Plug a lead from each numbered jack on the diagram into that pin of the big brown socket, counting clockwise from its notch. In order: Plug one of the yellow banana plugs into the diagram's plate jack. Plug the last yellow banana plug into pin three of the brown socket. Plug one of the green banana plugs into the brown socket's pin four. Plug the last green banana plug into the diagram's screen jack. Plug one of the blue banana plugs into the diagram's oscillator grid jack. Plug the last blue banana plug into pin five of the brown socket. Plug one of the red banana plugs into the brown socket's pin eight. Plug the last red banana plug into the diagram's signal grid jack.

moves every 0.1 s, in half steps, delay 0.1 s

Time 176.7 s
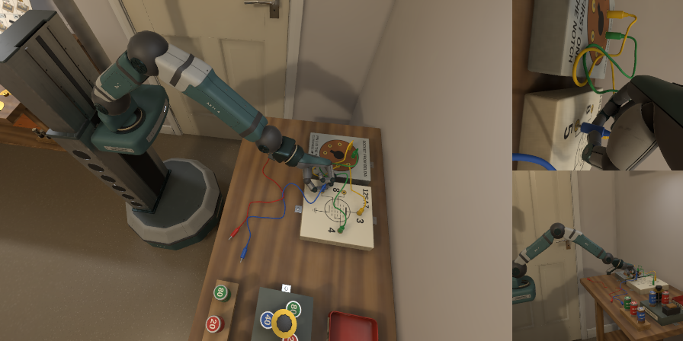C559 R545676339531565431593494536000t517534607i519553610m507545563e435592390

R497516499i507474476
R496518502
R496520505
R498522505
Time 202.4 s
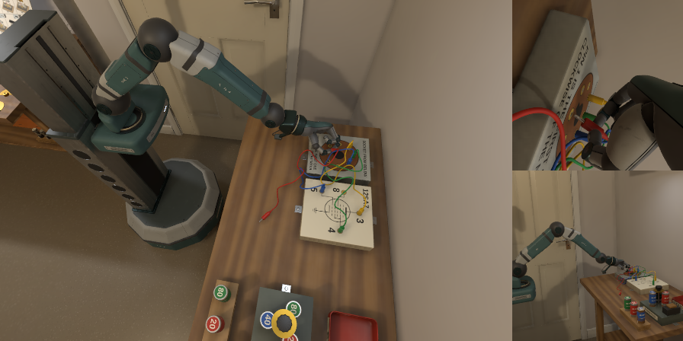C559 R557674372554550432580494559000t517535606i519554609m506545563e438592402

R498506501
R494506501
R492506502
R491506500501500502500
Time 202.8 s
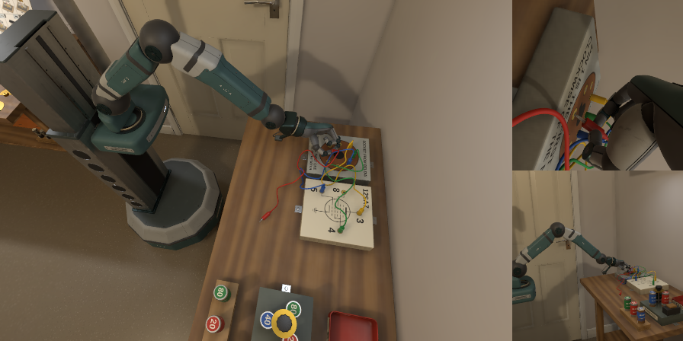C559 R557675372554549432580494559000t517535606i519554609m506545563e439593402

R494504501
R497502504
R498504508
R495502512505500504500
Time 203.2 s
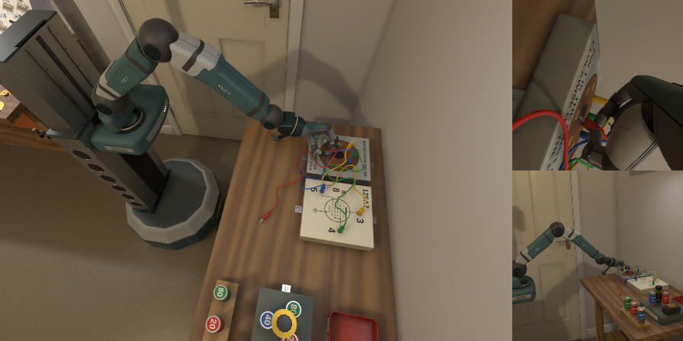C559 R556675372554550432580494559000t517535606i519554609m506545563e438592403

R491502514512502510500
R487502514516504512500
R487504514516506512500
R490502510517506511500
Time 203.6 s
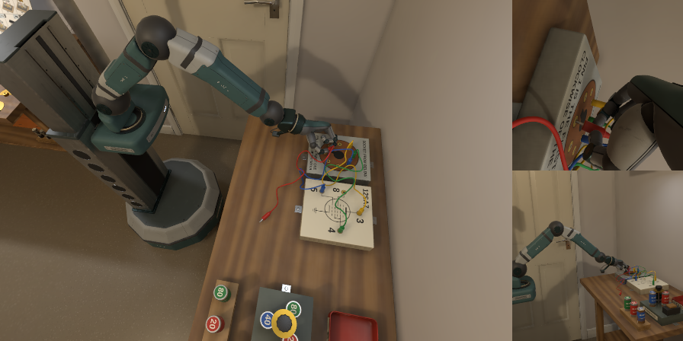C559 R554676374550557435582494558000t516535607i519554609m506545563e437590403

R492504506515506510500
R494504506511504508500
hold
hold
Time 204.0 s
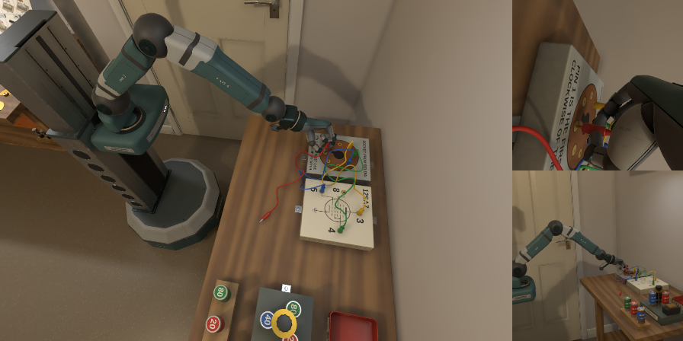C559 R553676376544566439584494554000t515534607i519554610m506545563e436589403

R495506503495498498500t506523484i506476480
R496508500487494493500t506524482i506475478
R496508500486494491500
R496508497486494491500t506525482
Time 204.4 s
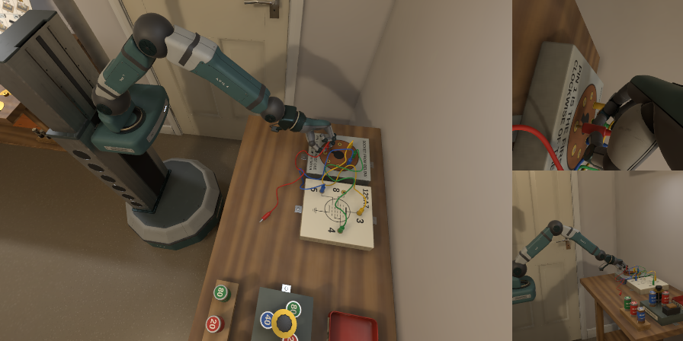C559 R553676376547562437583494556000t515534607i519554609m506545563e436590403

R496508497
R495510496t506524482
R495514496i506474478
R493516499
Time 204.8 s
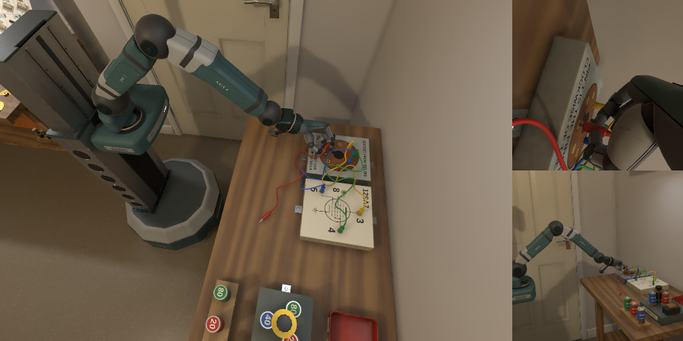C559 R553676375551556435581493558000t516535607i519554609m506545563e437590403

R493518504
R496520505
R497522504
R499524503
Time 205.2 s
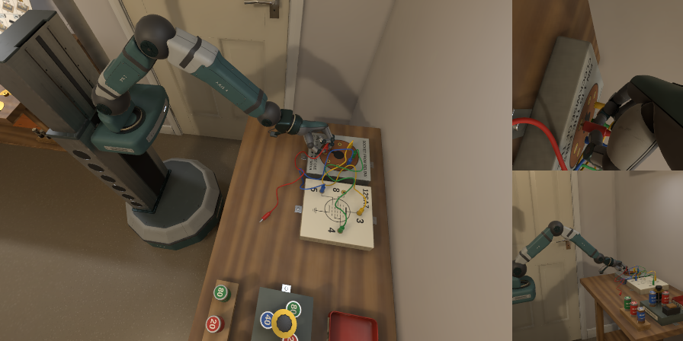C559 R553677375551556435581493558000t516535606i519554609m506545563e437590403

R500520500
R501522497499500503500
R500522496
R497522495
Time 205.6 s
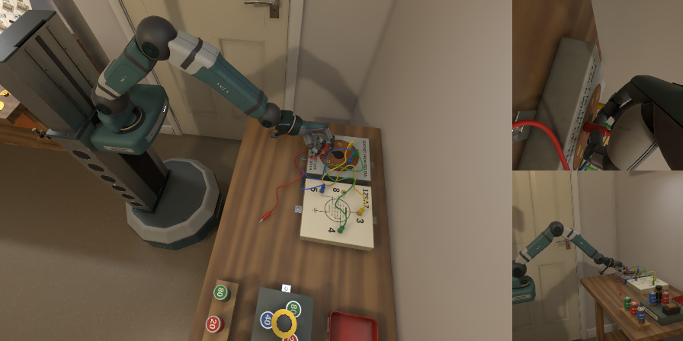C559 R553678375551556435581493558000t516535606i519554609m506545563e438591403

R495522496
R494522497
R493522499
R494522501
R496522502
R497522499
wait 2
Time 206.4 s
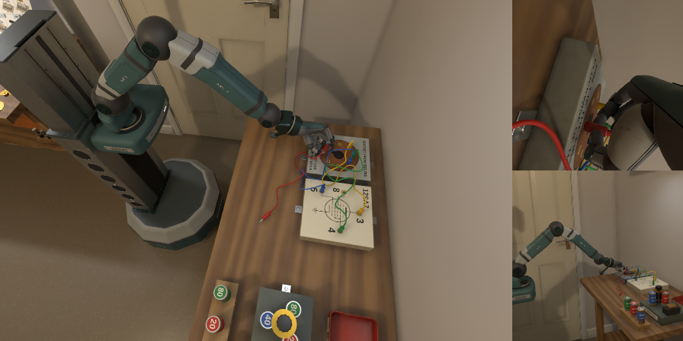C559 R553678375551556435581493558000t515536606i519554609m506545563e438591403

R499512498t503513493i503485491
R500502500t500499500i500499500
R496496502t500498500i500501500
R496492505t500496500i500503500
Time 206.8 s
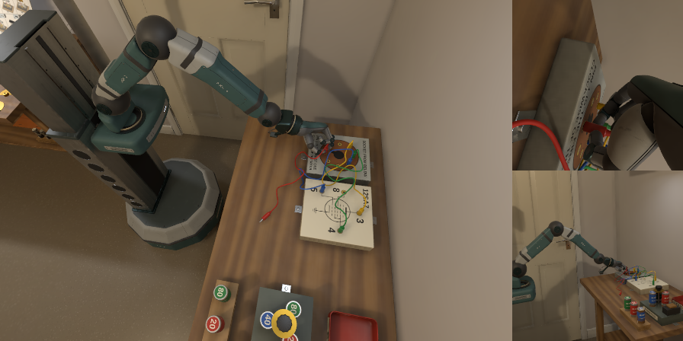C559 R553678375551557435581494558001t515534607i518556610m506545563e437591403

R491484509500498500500t500491499i499511498m500499503
R489474513t499480502i497524496m500499506
R483460511505502502500t498479510i497527505m500500506
R477446508514506504500t498486507i498517506m500500506
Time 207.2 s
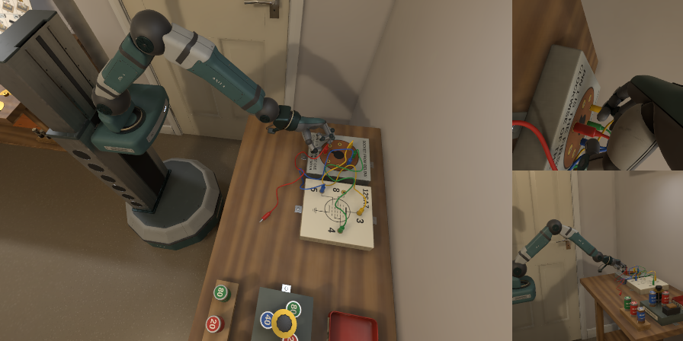C559 R551674377551557436581494559024t515520608i516573608m506544567e435588404

R467430497523512506500i499506506m500500505
R459424483528518505500i500499502m500499504
R451432467529522507500
R447448456527524508500t502500500
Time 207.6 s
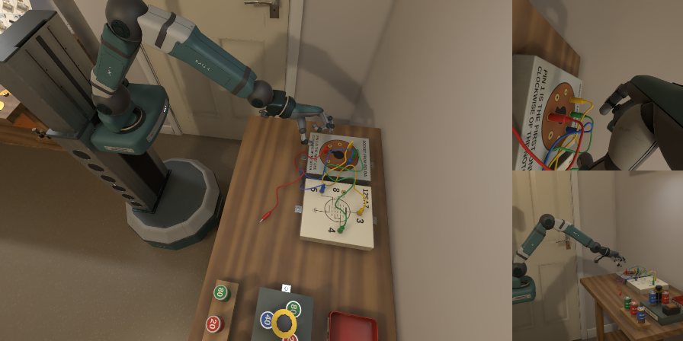C559 R543660376542569441587488548039t513510614i515584615m506543573e425579405

R449464448526526506500m500500501
R450476441525528505500
R451488438525528505500
R453498437522528504500
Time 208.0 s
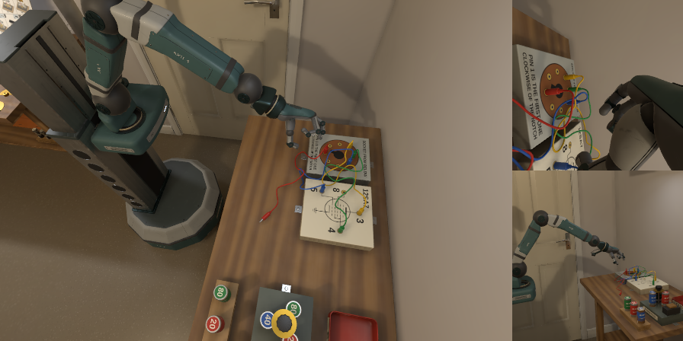C559 R531653365529581449595484528038t515510614i515583615m506543574e415573404

R454506436522528504500
R456512435522530504500
R456518435522530502500
R459522436522530502500
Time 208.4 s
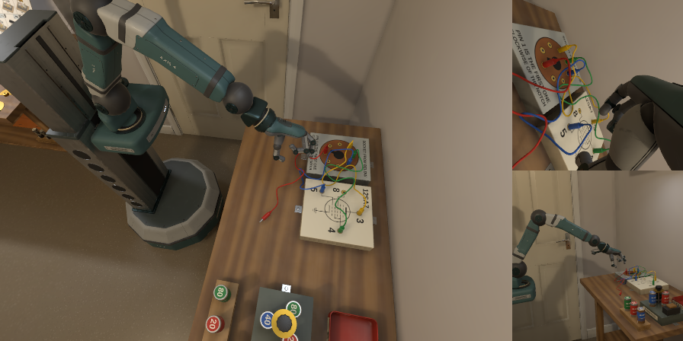C559 R521655353517590459599484504038t515510614i515583615m506543574e411572400

R459526436522530502500
R462530437522530502500
R462536438521530500500
R464538442521530500500
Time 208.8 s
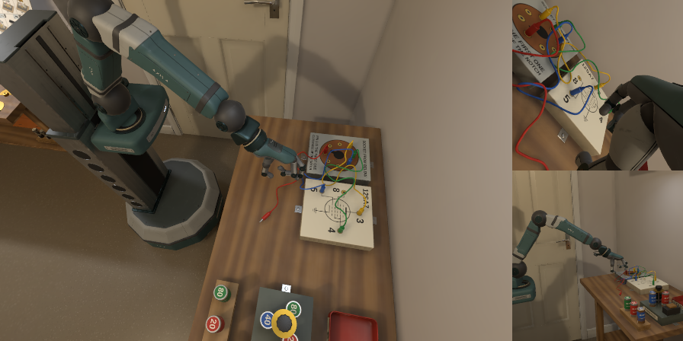C559 R513661340508596472597486479038t515510614i515583615m506543574e411573396

R465544444521530500500
R466548445521530500500
R468554449520530499500
R469558455520530499500
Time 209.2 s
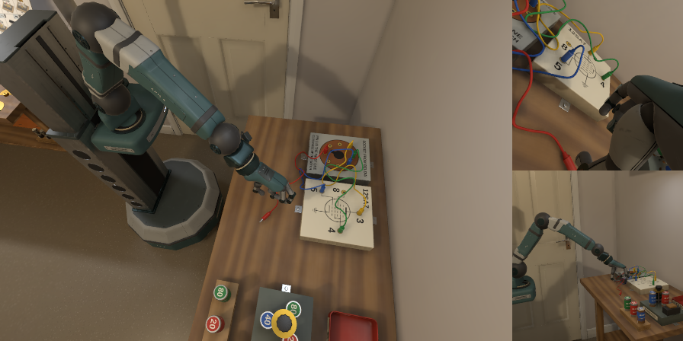C559 R506671329503599486589491456038t515510614i515583615m506543574e413576389

R475554466516524500500
R485544476512518501500
R491524487506510499500
hold
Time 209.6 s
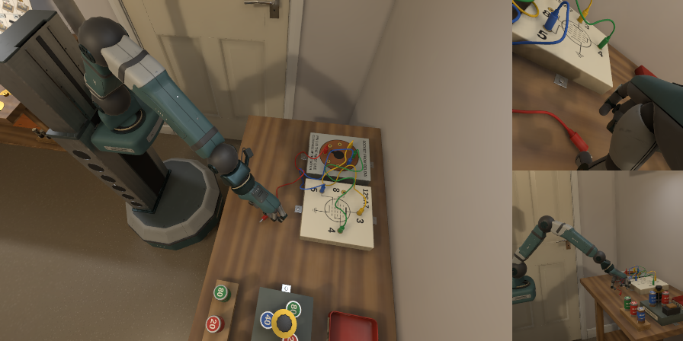C559 R501682323502600497580497441038t515510614i515583615m506543574e417580383

R499500498
hold
R500502500t501503496i501495493
R500504504t501505493
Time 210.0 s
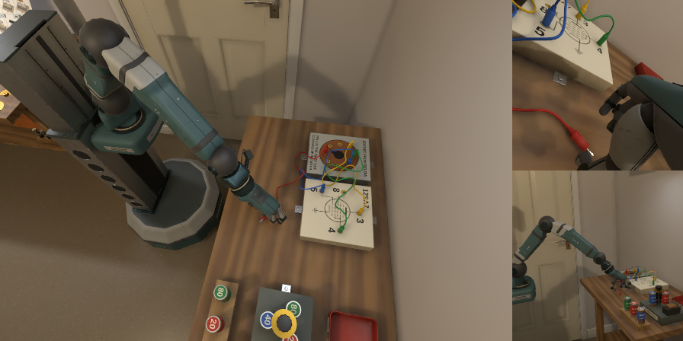C559 R501682323502600497580496441038t515511614i515583615m506543574e417580383

R501510506500498500500i501496494
R502514508t500504496i500496498
R502514508500498500500t500505498i500496499
R500514504t500505499i500495500
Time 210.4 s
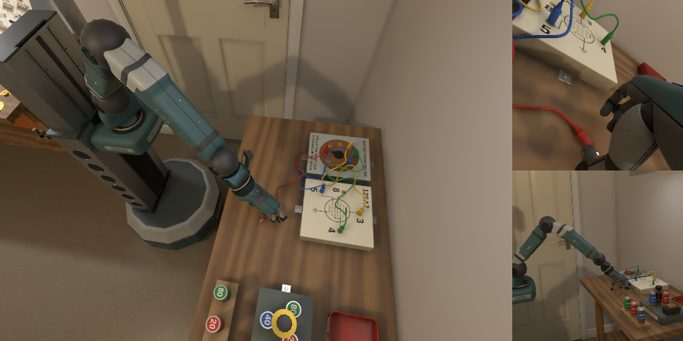C559 R501684324502600497581496441028t516516607i516576608m506543574e417581383

R501514502t501505500i501495500
R500514500i501495500
R500512500i501495500
R500512500t500502500i500495500
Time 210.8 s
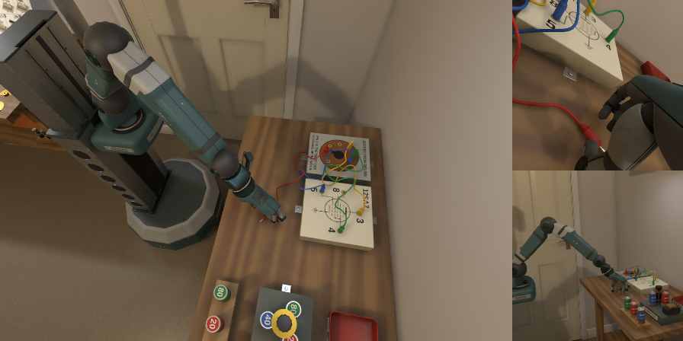C559 R501687325502600497581496442020t517522607i517570608m506543574e418582382

R500512500i500495500
R500512500t500504500i500495500
R500512500i501495500
R500512500t501504500i501495500
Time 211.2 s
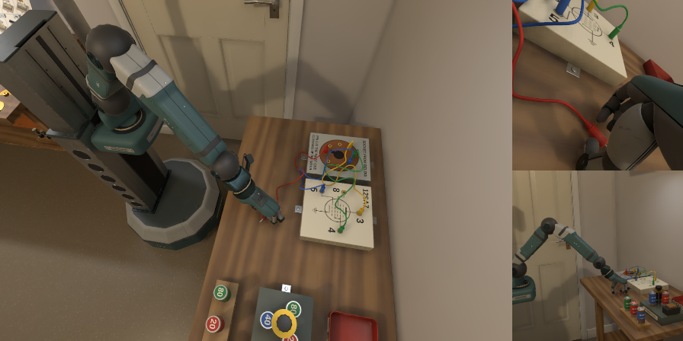C559 R501690325502600497581497442014t517525607i518564608m506543574e419583382

R500510500t501504500i501495500
R500506500t501504500i501495500
Rt500504500i500495500
R500502500t500504500i500495500
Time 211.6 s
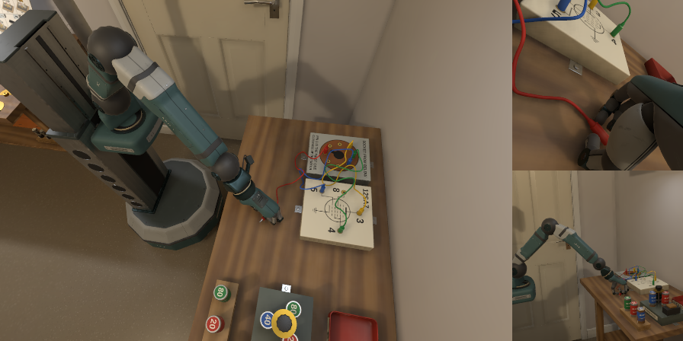C559 R501691325502600497581496442006t517530606i519558608m506543574e420584381

R500500500t500504500i500495500
Rt501502499i501497498
Rt501510495i502490494m500500498
Rt502517490i503484488m500500497
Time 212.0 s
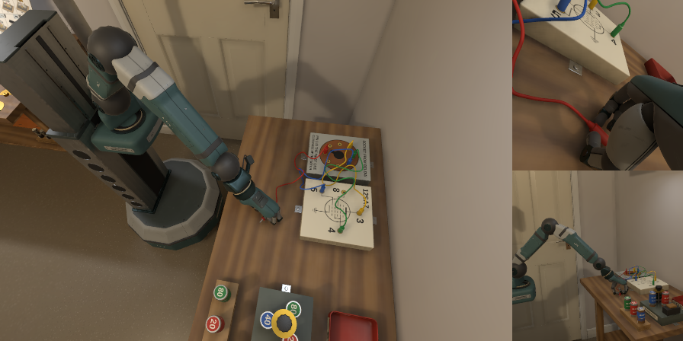C559 R501691325502600497581496442002t518532606i519555608m506543574e420584381

Rt502519489i504483487m500500497
Rt502519489i504481487m500500497
Rt503518490m500500497
R500498500m500500497
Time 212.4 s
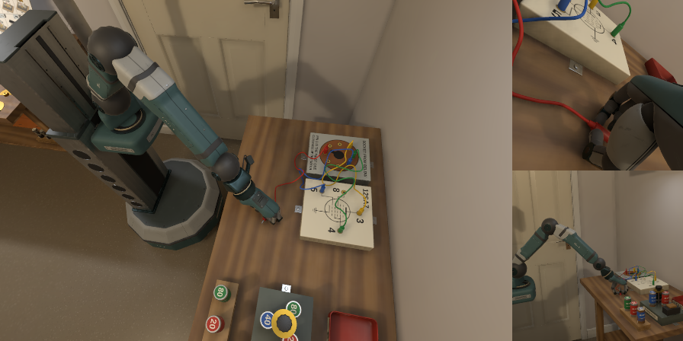C559 R501691325502600497581496442000t516536604i519555607m506543570e420584381

R500486500t504517491m500500497
R500472500
R503452501503506496500i505480485m500500497
R507438501506512490500
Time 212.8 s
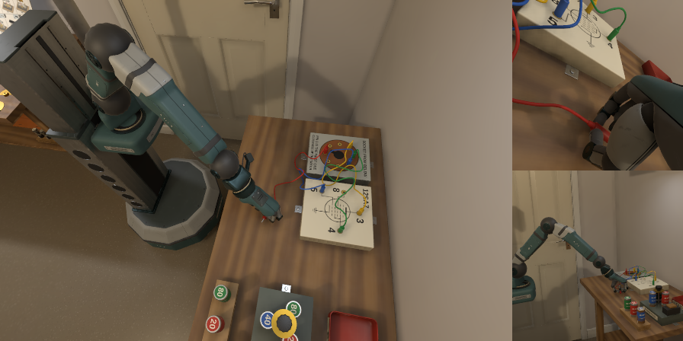C559 R501687325502600497581496441000t517536605i519555608m506543567e419582382

R515424503509520484500m500500497
R522416504514524479500
R535416506515526476500
R546422509515524474500i505480485m500501499
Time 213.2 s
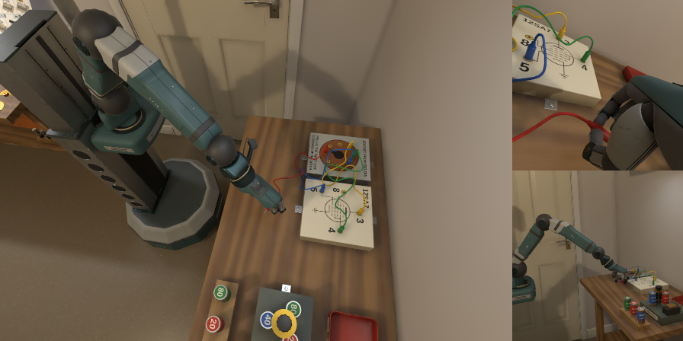C559 R506670326515599504570492429000t517536605i519555608m506543564e414577386

R559430514517522473500
R570440517517522473500
R582458517520520473500
R587474519520518473500
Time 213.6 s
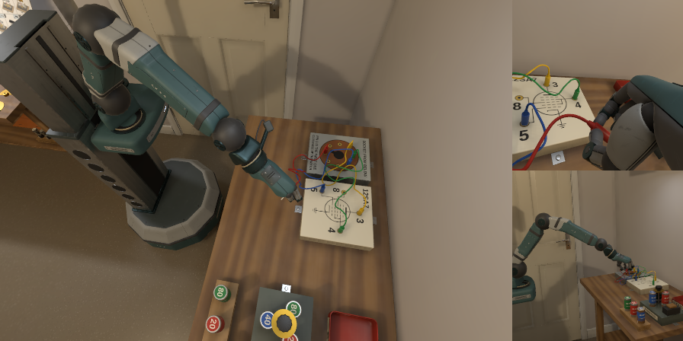C559 R520656329536593512555489417000t517536605i519555608m506544563e414576389

R593496521521516471500
R591516522521516471500
R583538519523516472500
R573556518524518473500
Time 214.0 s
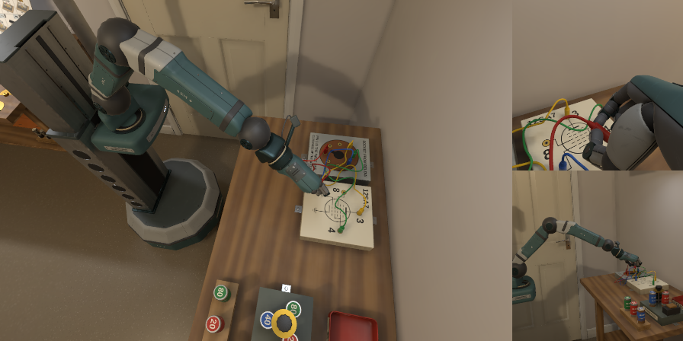C559 R540656333555581520542493410000t517536605i519555608m506544563e423583388

R557570513523516474500
R542574511521516475500
R526564506516514480500
R513546502511510487500
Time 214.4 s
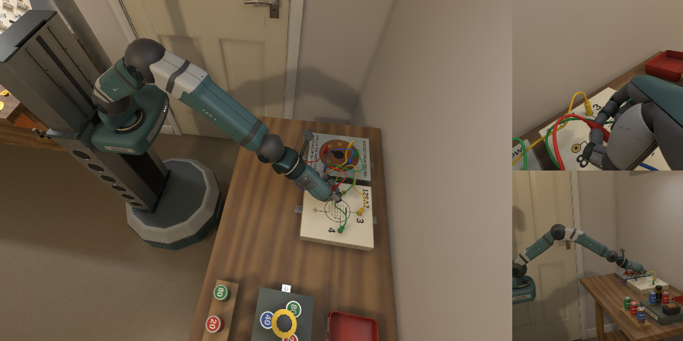C559 R552670337571566525531502405000t517536605i519555608m506544563e434594385

R504524500506504494500t504519489m500501500
R500508500503502496500
hold
R500500500500500500500
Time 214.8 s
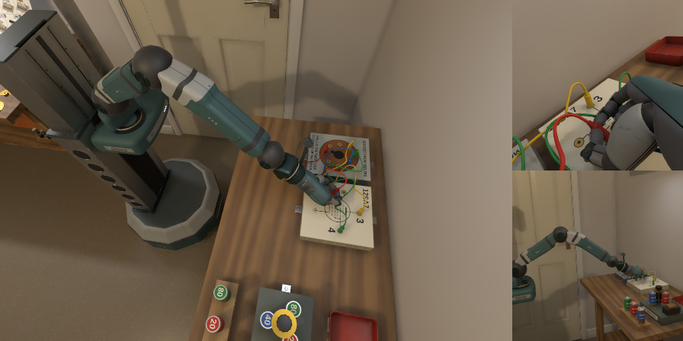C559 R553674337575561525528505404000t517536605i519555608m506545563e436598384

R503500501
R524502510500496500500
R546502518500494500500
R550504521500494500500
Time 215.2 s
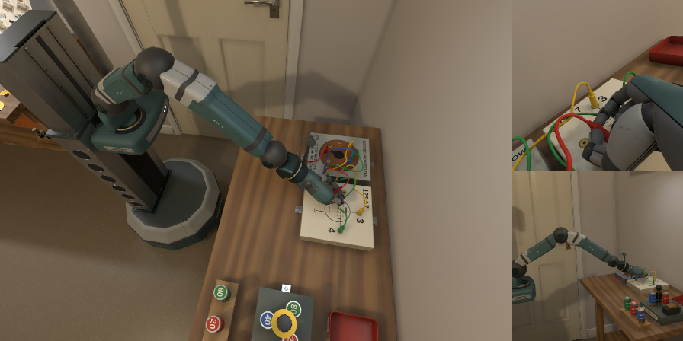C559 R557674338575561526529505404000t517536605i519555608m506545563e437599385

R538502516500496500500
R530500513500496500500
R526502511
R517504507500498500500
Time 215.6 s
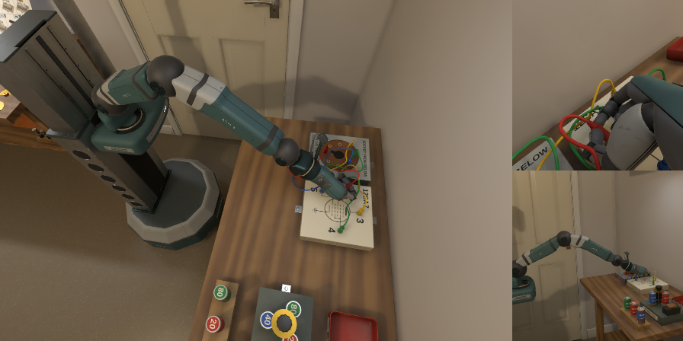C559 R565675342573562528532505406000t517536605i519555608m506545563e442605385

R507508501
R504506498
R503508496
R499508498
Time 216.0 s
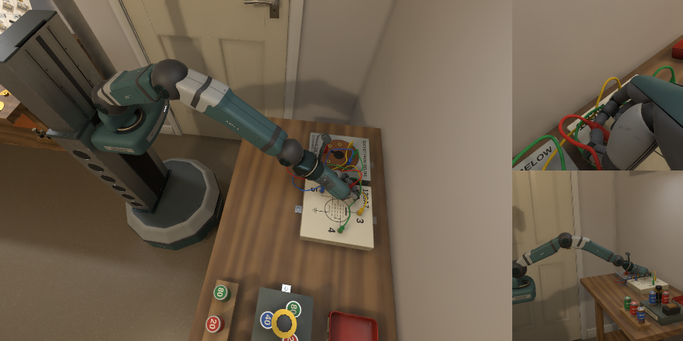C559 R567676342573562529533505406000t517536605i519555608m506545563e444607385

R496506497
R493504499
R490504498498500501500
R484502495498498508500
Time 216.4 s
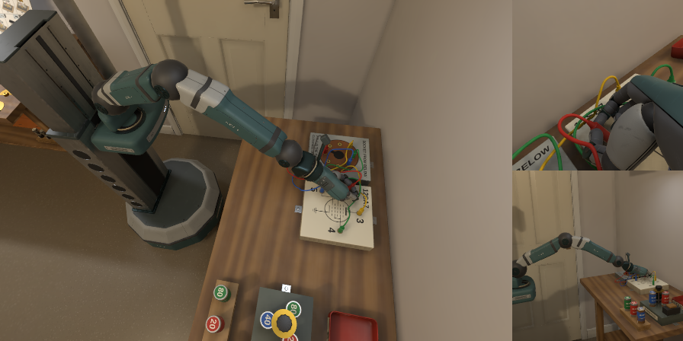C559 R566677342573562528533505406000t517536605i519555608m506545563e444608385

R480500492497496515500
R477502494494494519500
R477502494494492519500
R481504494494492519500
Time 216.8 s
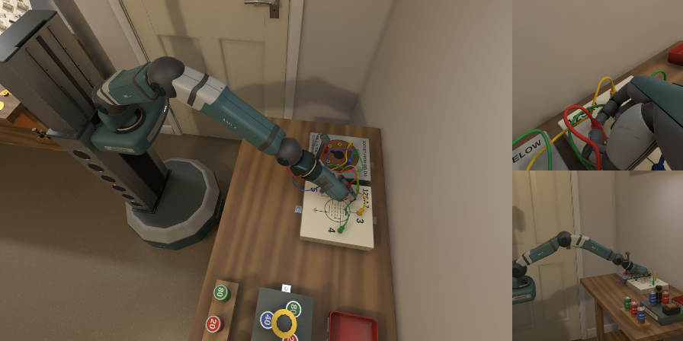C559 R563676341566570528536504407000t517536605i519555609m506545563e442605385

R486504496493492517500
R490504498495494512500
hold
hold
